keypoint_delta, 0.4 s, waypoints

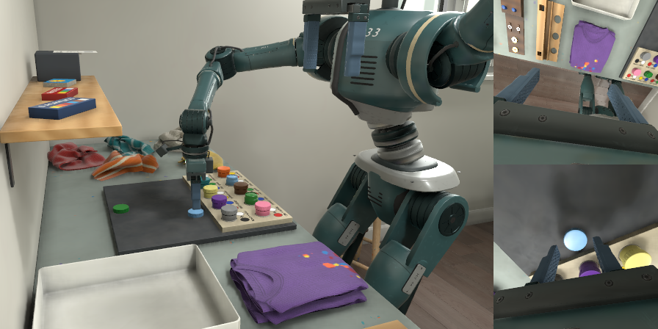R -124 435 1082, 0 100 1, -16 -1 99, 55. L 128 51 694, 0 100 0, -36 0 93, 110. Base. Camera 1213, 1 30 96, 100 -2 0

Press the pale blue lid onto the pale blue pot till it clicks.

R501525500495501525503501476 L500500500 B500500500
